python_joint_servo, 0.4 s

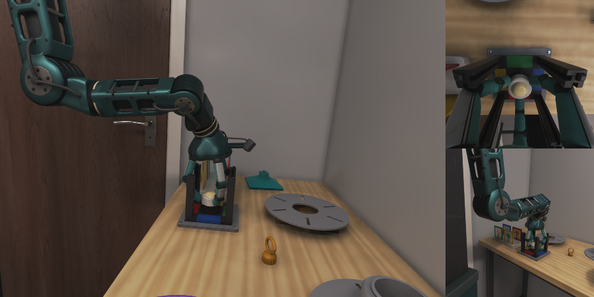R joints 19 2 94 35 -71 115, 447 -62 52, 9 -4 -100, -76 -65 -4, 38, tips 0 -27 152, 23 13 152, -25 14 152. Torso joints 841. Base. Camera 302 -603 275, 29 94 -19, 96 -28 7
arm.servo_j([0.325, 0.029, 1.649, 0.612, -1.243, 2.010])
arm.gripper.move(0.038)
arm.move_thumb(0.000, -0.027, 0.152)
arm.move_index(0.023, 0.013, 0.152)
arm.move_middle(-0.025, 0.014, 0.152)
torso.move(0.841)
base.move(0.000, 0.000, 0.000)

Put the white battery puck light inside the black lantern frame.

arm.servo_j([0.325, 0.032, 1.588, 0.625, -1.193, 1.971])
arm.gripper.move(0.024)
arm.move_thumb(0.000, -0.018, 0.149)
arm.move_index(0.010, 0.006, 0.146)
arm.move_middle(-0.012, 0.007, 0.147)
